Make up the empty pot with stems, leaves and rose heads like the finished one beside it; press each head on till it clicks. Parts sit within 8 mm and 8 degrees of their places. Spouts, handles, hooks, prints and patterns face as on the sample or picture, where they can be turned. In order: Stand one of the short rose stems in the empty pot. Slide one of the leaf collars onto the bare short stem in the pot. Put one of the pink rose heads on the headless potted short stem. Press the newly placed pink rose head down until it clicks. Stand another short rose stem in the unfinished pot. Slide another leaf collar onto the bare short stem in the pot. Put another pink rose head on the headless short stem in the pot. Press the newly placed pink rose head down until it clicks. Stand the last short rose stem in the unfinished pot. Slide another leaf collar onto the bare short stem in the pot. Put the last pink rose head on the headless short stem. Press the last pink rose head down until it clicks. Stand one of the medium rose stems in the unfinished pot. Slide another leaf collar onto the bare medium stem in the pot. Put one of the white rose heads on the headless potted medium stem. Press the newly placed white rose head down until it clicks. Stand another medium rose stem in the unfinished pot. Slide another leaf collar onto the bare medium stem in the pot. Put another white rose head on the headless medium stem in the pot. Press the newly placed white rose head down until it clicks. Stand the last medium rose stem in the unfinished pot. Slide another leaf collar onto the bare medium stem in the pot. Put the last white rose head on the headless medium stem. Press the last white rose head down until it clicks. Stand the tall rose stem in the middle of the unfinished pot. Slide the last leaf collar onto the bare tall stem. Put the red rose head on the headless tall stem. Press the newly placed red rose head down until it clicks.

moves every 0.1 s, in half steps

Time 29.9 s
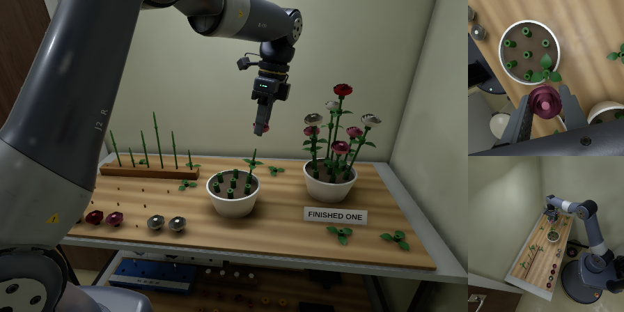C529 R512566396482598493536514592034e471485336

R497498497
hold
hold
hold
R496516500
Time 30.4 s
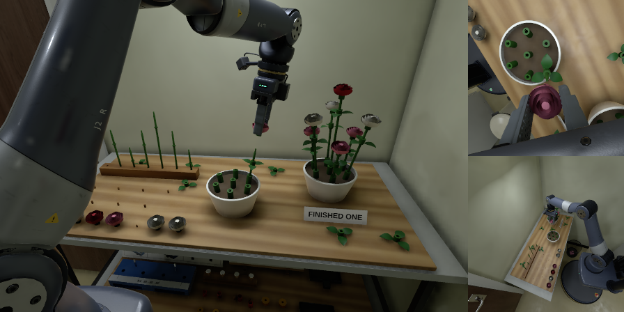C529 R512566396482598493536514592034e471485336

R492532501
R492536501
R493530499
R494524496
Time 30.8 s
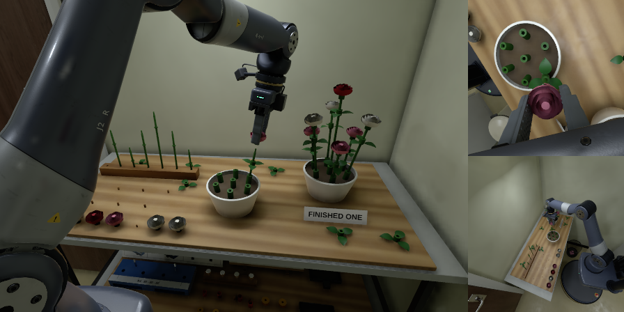C529 R510573396482598493536514592036e471486338

R496516495
hold
R499500498500500500493
hold
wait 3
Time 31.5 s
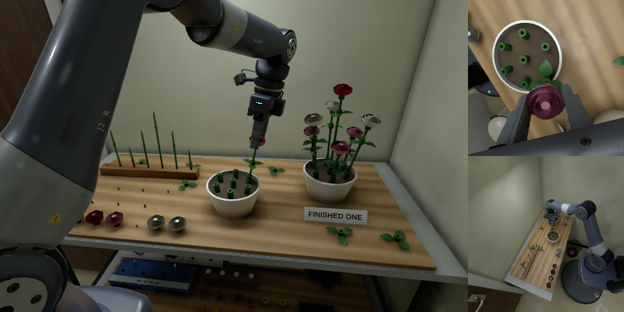C529 R510575396482598493536514592039e471486338

R499502498500500500506
R497506499500500500510
hold
hold
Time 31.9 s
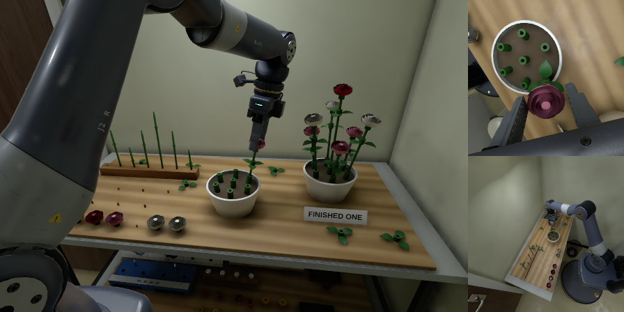C529 R510576396482598493536514592049e471487338

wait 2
R502490499
R504478498
R504470500
R505470502
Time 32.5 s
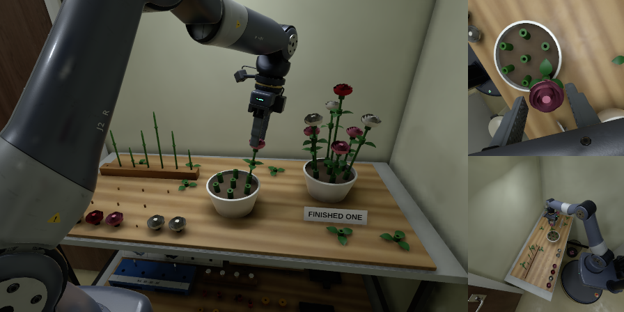C529 R510572396482598493536514592049e471486338

R504478500
R502488499
R499494498
hold
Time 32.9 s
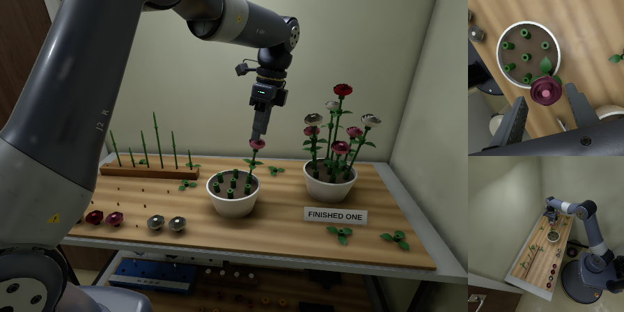C529 R511569397481598493536514592049e471486337

hold
R499500498500500500463
hold
hold
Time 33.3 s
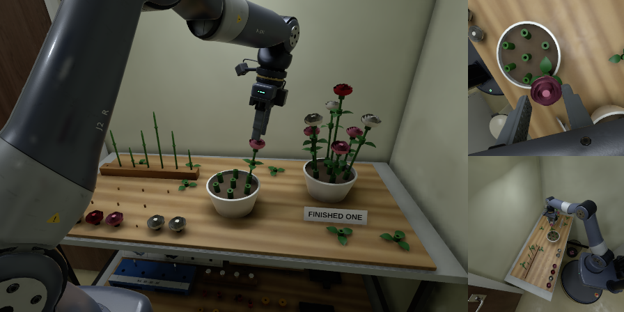C529 R511569397481598492536514592035e471486337

R499500498
hold
hold
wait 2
R499500498
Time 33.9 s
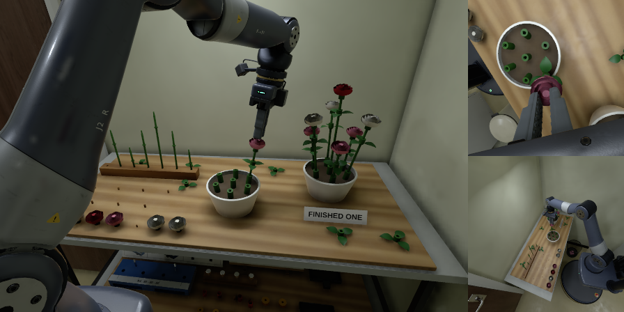C529 R511569397481598492536514592012e471486337

R497504499
R497506499
R497508497
R497510497
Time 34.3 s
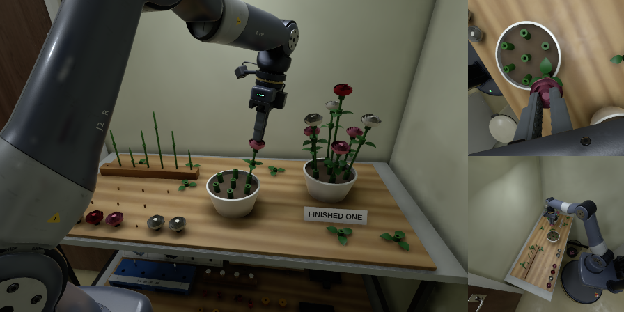C529 R511571396481598493536514592012e471486337

R497512497
R497514499
hold
hold
R500496500
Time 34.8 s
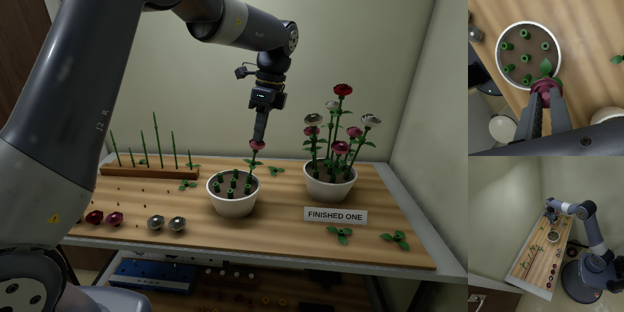C529 R511571397482598493536514592012e471486338

R501478502
R493462510501500497500
R480460518501500497510
R453476532502500495500
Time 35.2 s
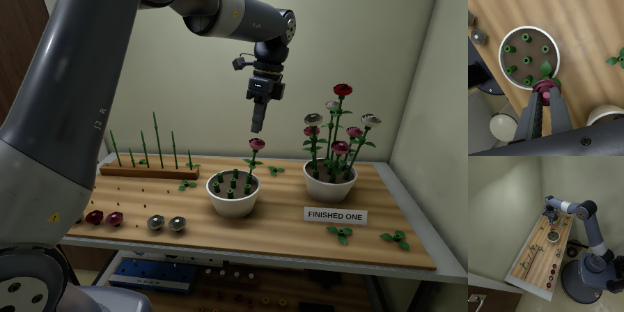C529 R510566398482598493536513592012e469485337

R430494544504500494500
R416508548503500492500
R415516549503500492500
R414522547505500491500
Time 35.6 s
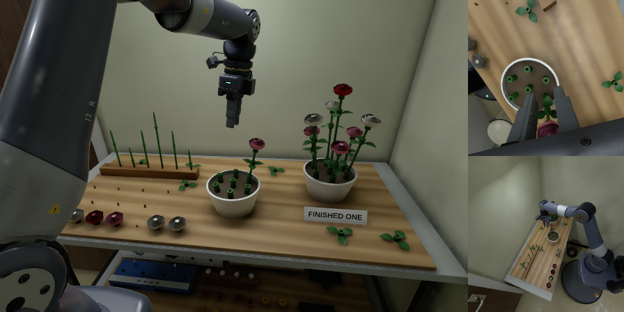C529 R492566409488599495537510592022e461483340

R416526547505500491500
R417528546505500491500
R417534546503500492500
R419538545504500494500
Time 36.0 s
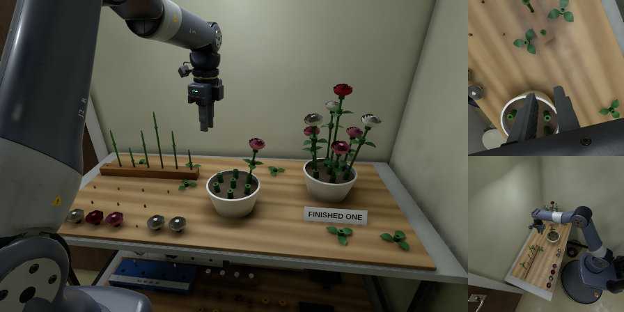C529 R474573420495600497537505593022e452484345

R427544542506500493500
R439552534504500494500
R456552524502500495500
R477542512
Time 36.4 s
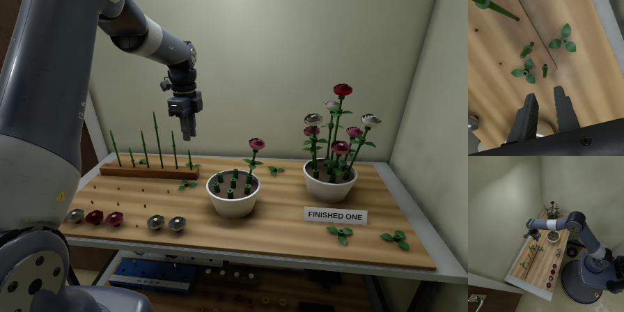C529 R461583428500600499537501593022e446488352

R492530501
R499514498
hold
hold
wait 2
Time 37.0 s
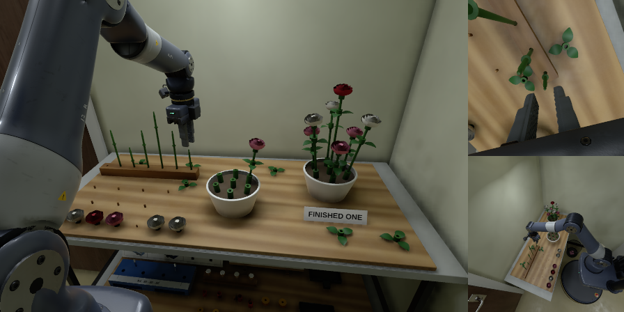C529 R460588428500600500537500593022e446490354

hold
hold
R501498497
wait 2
R499518498
R497536499
R497546499
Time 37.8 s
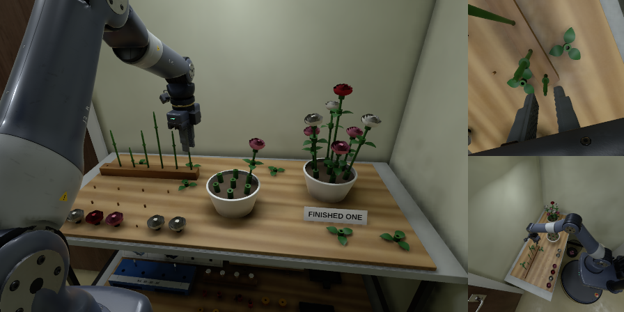C529 R459593428500600500537500593022e446491355

R497544499
R499534498
R501520497
R501508497
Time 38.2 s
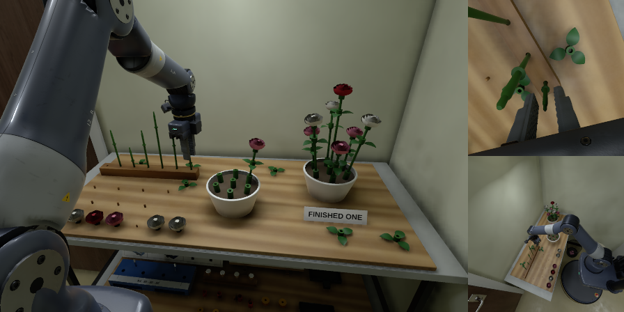C529 R459599428500600500537500593022e446494358

hold
hold
R499498498502500499478
hold
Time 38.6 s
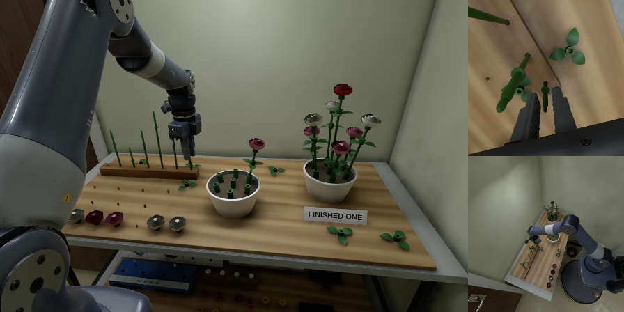C529 R459600428500600500537500593013e446494358

hold
hold
hold
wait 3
R501480497
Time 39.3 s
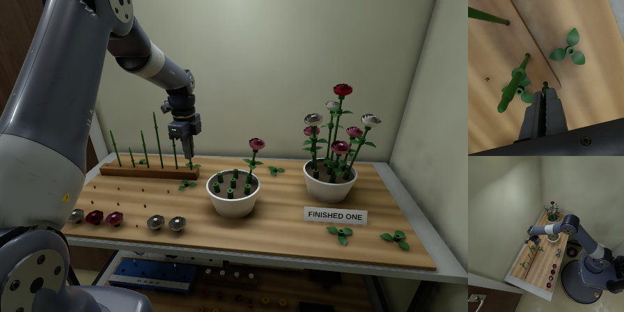C529 R459600428500600500537500593005e446494357

R501458497
R501430497
R504410494498500501500
R513402481497500497500
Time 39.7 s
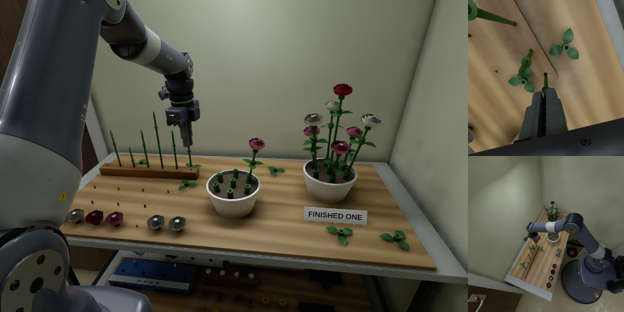C529 R459586428500600500537500593005e446489353

R528408464494500492500
R543424444491500491500
R554444430491500491500
R563462419491500491500
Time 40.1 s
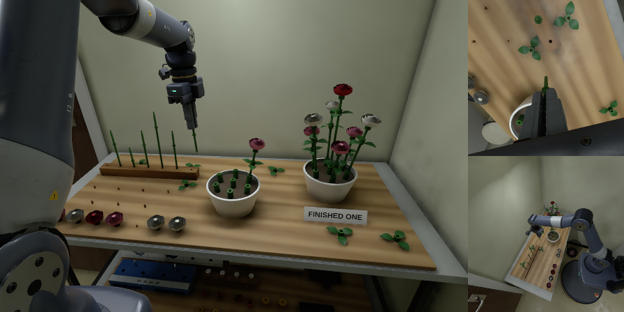C529 R468570417506600495537502593005e446481342

R564478417491500491500
R557494426492500493500
R547506439495500494500
R531516462496502495500
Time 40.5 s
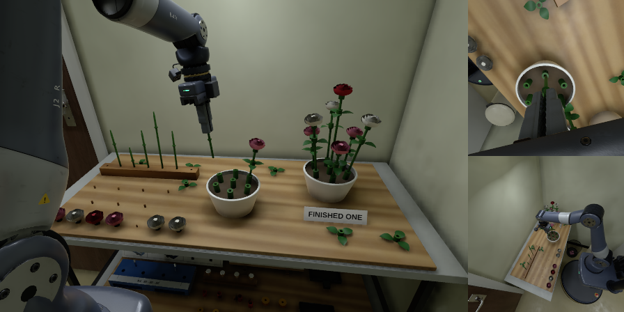C529 R480568402512599490538505593005e448475333

R516520482
R505514496
hold
hold
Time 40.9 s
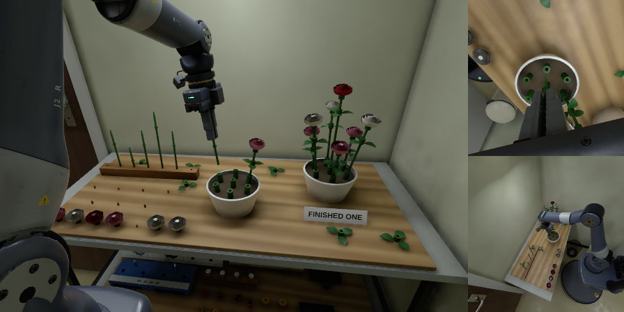C529 R482570400513599489538505592005e449476333

hold
hold
hold
R500500500
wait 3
R498514501
R498530501
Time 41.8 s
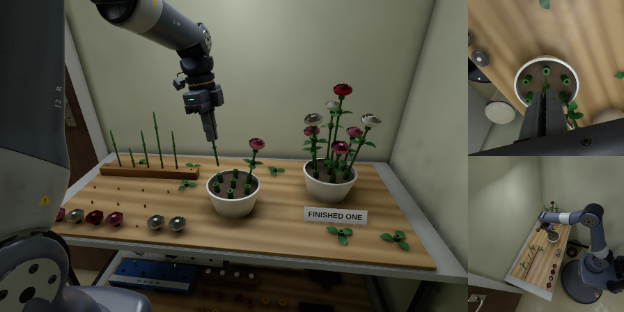C529 R482572400513599489538505592005e449476334

R500534500
R503528497
R503518497502500499500
R503512497
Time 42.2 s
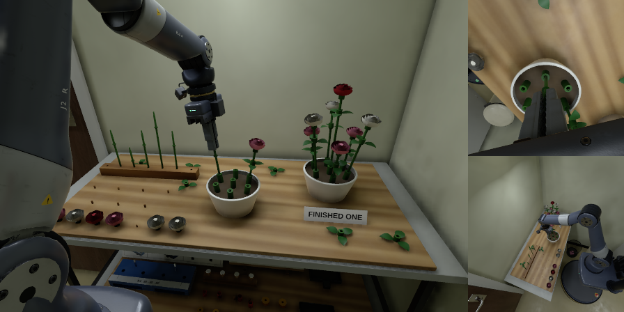C529 R482578400513599490538505592005e450477336

R501506497
hold
R500500500
hold
R500502500
R501512497
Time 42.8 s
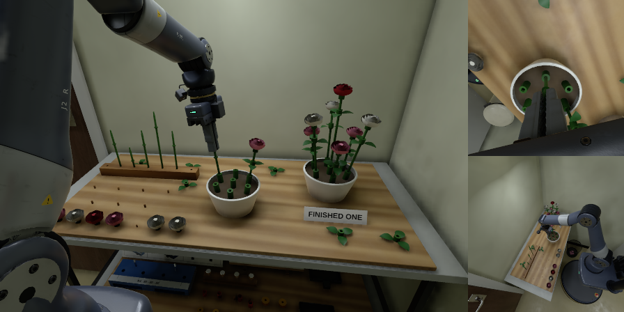C529 R482579400513599489538505592005e450478337

R505524496
R505524496
R503518497
hold
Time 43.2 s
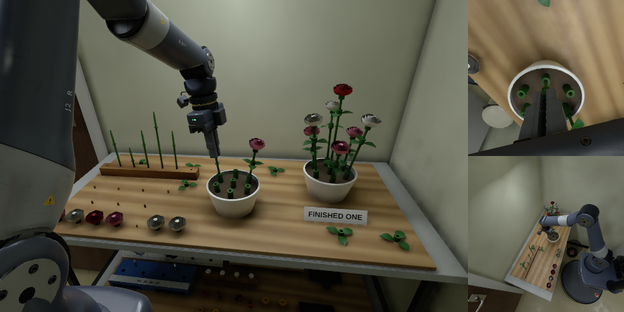C529 R483584399513599489538505592005e451479338

R502502499500500500517
hold
hold
R499498498
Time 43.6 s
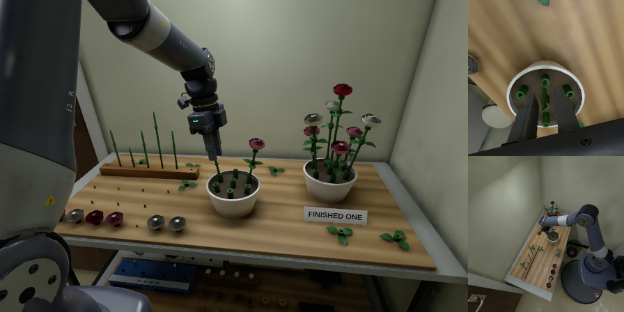C529 R483584399513599489538505592022e451479338

hold
hold
R497480499
R495458502
R493436503
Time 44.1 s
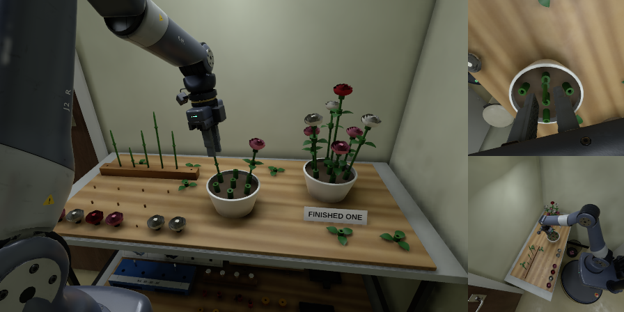C529 R482580400513599489538505592022e450478337

R499426503500498500500
R525432491501492502500
R552448479499486503503
R576472468500480504500
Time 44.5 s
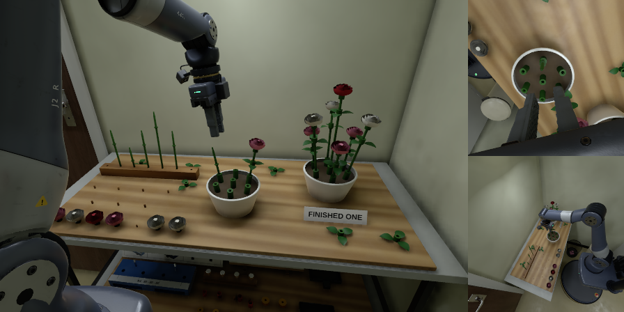C529 R487566398513599490533505594022e450475331

R588490463500474504500
R596502459500470504500
R595510457498468505500
R595516457498466505500
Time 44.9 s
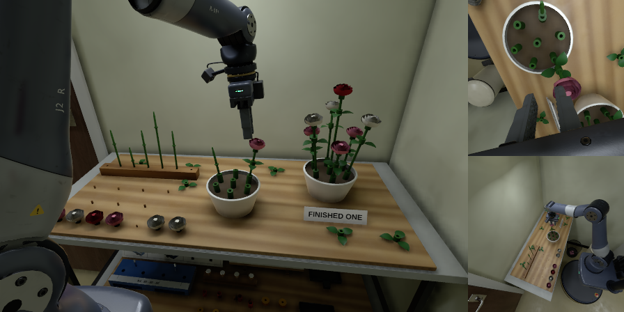C529 R507566390510599492512507599025e458475328

R594520460500466504500
R594520460500468504500
R593520458500468504500
R593520458500468504500
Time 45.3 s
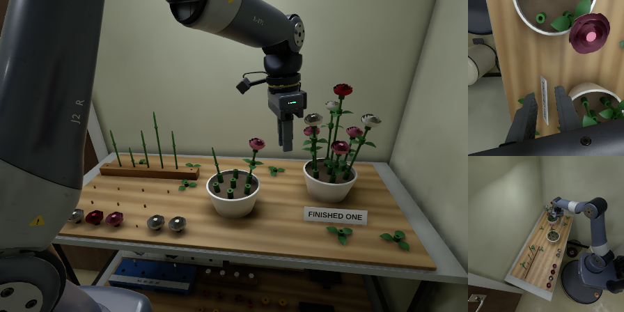C529 R528571381507600494487507599025e469479327

R591520459502468504500
R594522460502466504500
R593522458500466504500
R591522459499468503500
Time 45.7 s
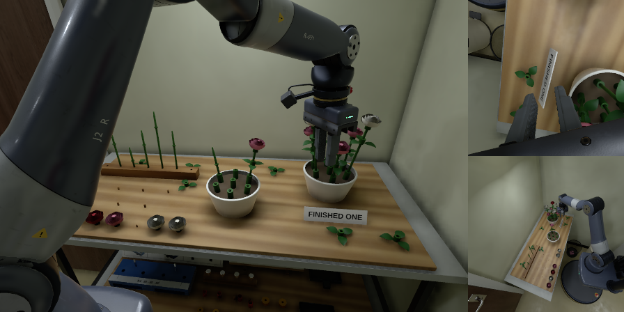C529 R549576372504600496462505593025e482486326

R592522461501468502500
R592528461502468504500
R589536460502468504500
R584544462503466503500
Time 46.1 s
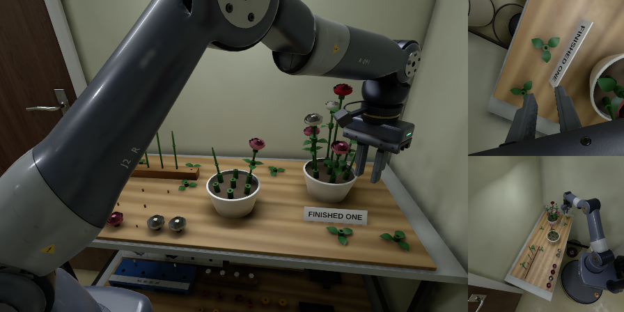C529 R569582363502600498441503581025e496498325

R580552464503466501500
R571566468501468502500
R559576476503472501500
R539580485503480501500
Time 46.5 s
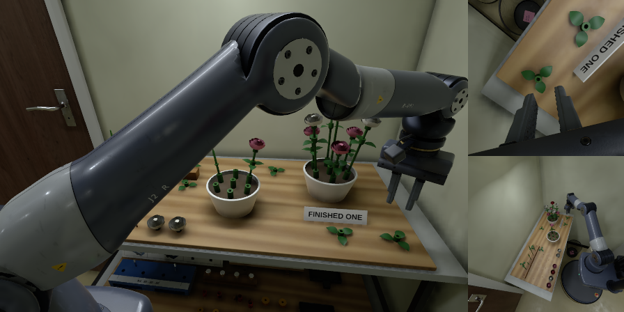C529 R584596356500600500424500565025e509514324

R522574490502488499500
R509554496500494500500
R503532497
R499514498
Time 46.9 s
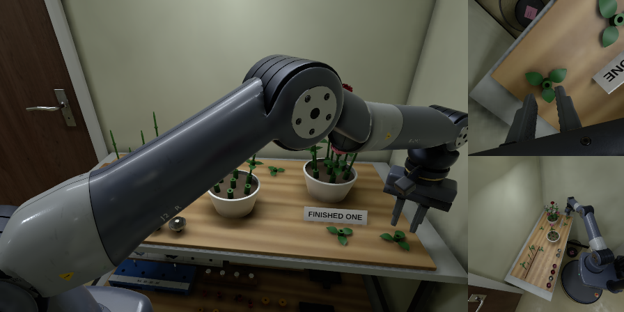C529 R587609355499600500420499560025e513523324

hold
hold
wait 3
R496498502
hold
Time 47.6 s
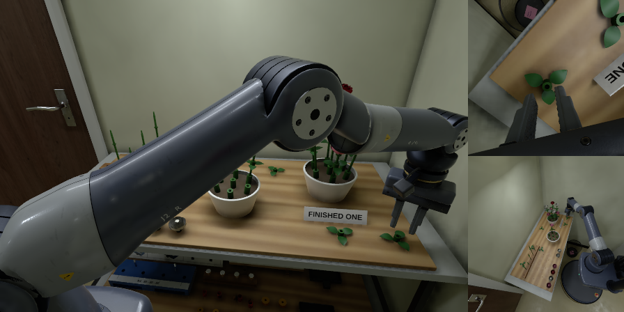C529 R587609355499600500420499560025e513523324

hold
hold
R495508498
R492520497
R493526499
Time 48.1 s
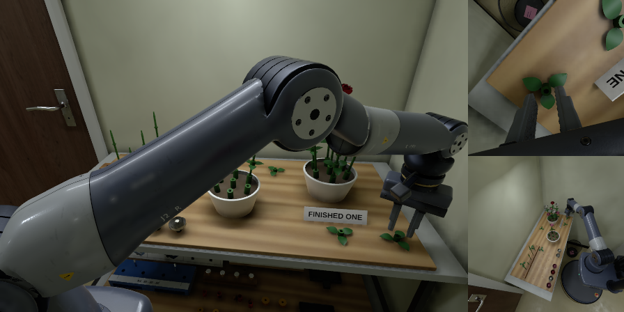C529 R586612355499600500420499560025e513524324

R496524500
R498518501
R499512498
hold
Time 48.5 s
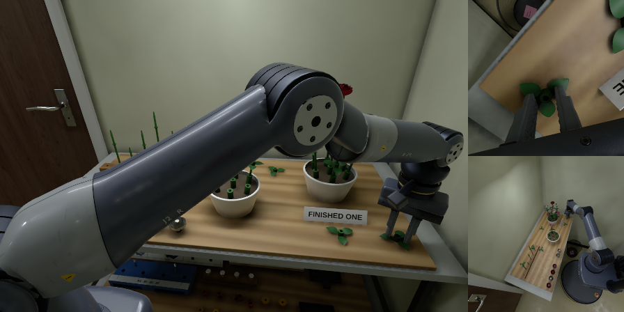C529 R586616355499600500420499560025e514526324

hold
R498498501499500498484
hold
hold
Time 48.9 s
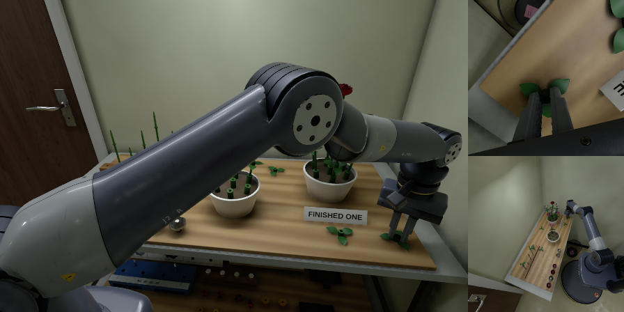C529 R586616355500600500420500560013e514525324

hold
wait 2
R497478499
R496454500
R488424503500502500500
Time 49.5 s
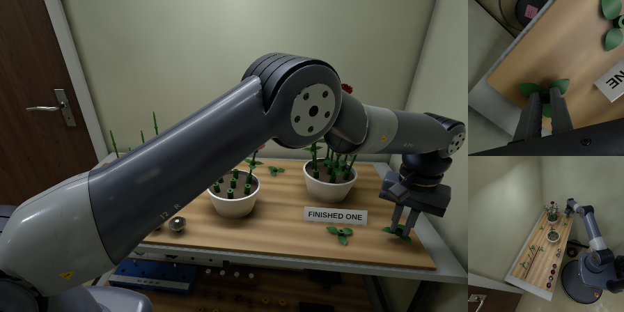C529 R586610355500600500420500561013e513523324

R476408506499504498500
R462402513498506496500
R447406519497508497500
R435416527497510497500
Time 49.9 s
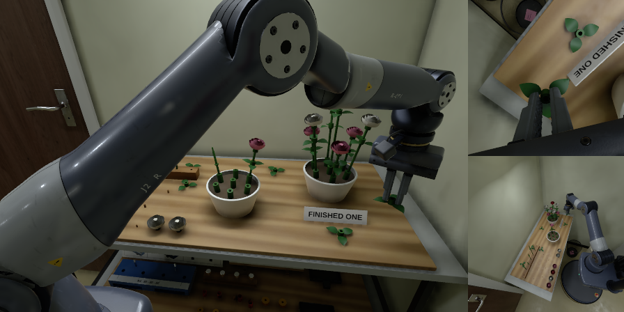C529 R579592358502600499423503564013e504507324

R424428532497510497500
R414440534497510497500
R409450536497510497500
R408460539498508496500
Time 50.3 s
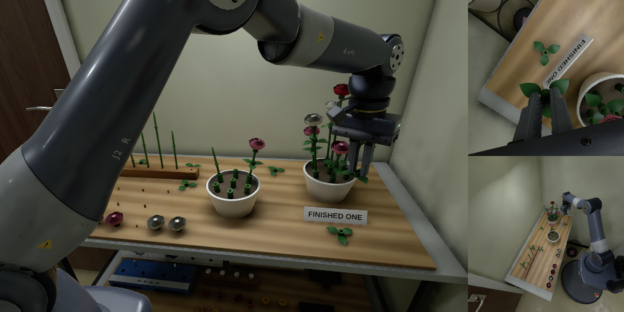C529 R562579366505600496428507569013e490492326

R402466541498508496500
R402472540498510496500
R402476540498510496500
R401476542497510497500
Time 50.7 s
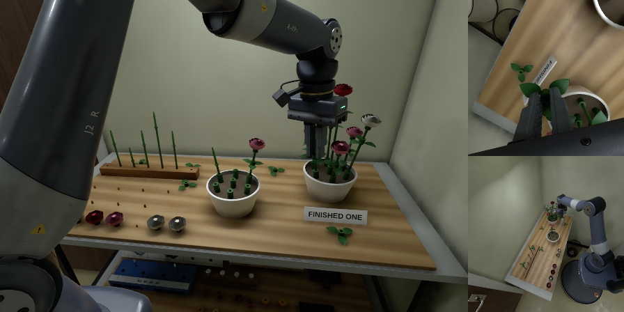C529 R538572376509599494434510575013e476482327

R402476541497508497500
R403476539498508496500
R403474539498510496500
R402474541498510496500
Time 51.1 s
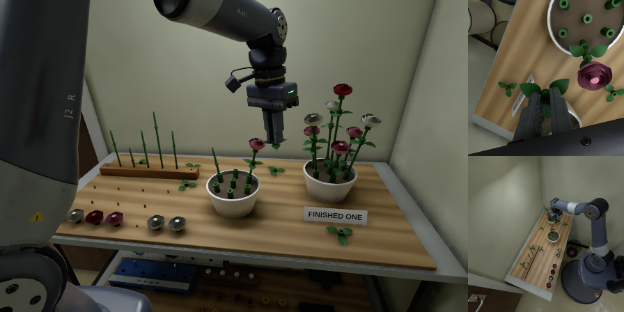C529 R520567384511599492439514578013e464477327

R402476541498508496500
R403480539498508496500
R402480540498510496500
R402486541498510496500
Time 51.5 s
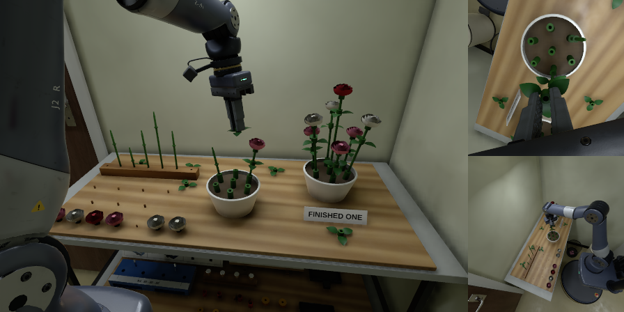C529 R496562395514598489446517582013e454474329

R406494540498508496500
R418508532
R438520523500502500500
R468528512
